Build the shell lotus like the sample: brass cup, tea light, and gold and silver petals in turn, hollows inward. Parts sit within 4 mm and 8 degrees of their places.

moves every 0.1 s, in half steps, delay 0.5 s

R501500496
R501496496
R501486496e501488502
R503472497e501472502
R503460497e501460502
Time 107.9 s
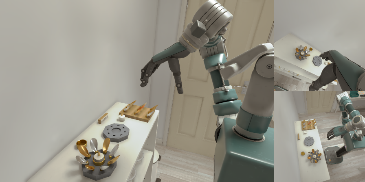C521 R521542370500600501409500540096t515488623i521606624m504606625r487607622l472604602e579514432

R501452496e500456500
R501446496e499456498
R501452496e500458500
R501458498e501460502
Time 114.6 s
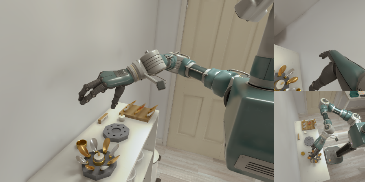C521 R474562372452588502426460446096t515488623i524605624m506606625r490540566l479539559e551540459

R522522504498510486500
R513512501500506492500
hold
hold
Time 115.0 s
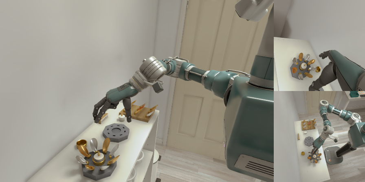C521 R485578378485599500406485469096t515488623i524605624m506606625r490540566l479539559e551546460

hold
hold
hold
hold
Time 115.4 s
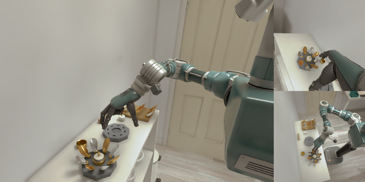C521 R490584379497600499403497478096t515488623i524605624m506606625r490540566l479539559e552547460

R503498495
R502498493
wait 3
R484494502t500503501i500494501m500497500
R461488511t500509501i500488501m500491500
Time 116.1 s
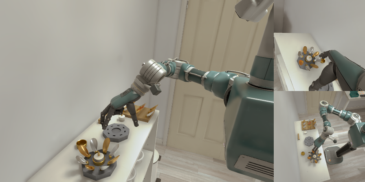C521 R490583379497600499403497478096t515488623i524605624m506606625r490540566l479539559e551547460

R432482519500498500500t500512501i500486501m500488500
R410482527t500511500i500488500m500488500
R394488531t500511500i500491500m500488500
R387500535t500506500i500496500m500490500
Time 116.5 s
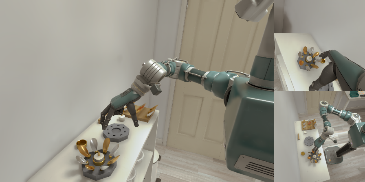C521 R490583379497600499403497478096t515488623i524605624m506606625r490540566l479539559e551547460

R389518535t500507500i500497500m500495500e463510471
R398538530t500504500i500499500m500499500e467518470
R433562520501498502500t500511500i500494500m500497500r500500498l500500499e475532476
R469582508t500501500i500499500m500499500r499500500l500499500e493544491
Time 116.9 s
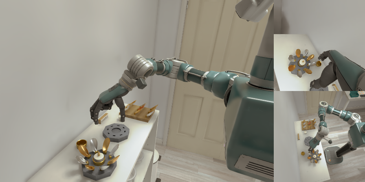C521 R476580383497600499403497477078t515499624i524590626m506595625r490540566l479539559e548547457

R492590500t500508500i500496500m500495500r500500499l500500499e501544498
R501586498t500496500i500502500m501500500r500500501l500500501e501544496
R503568497t500497500m500501500
R503550495m500502500
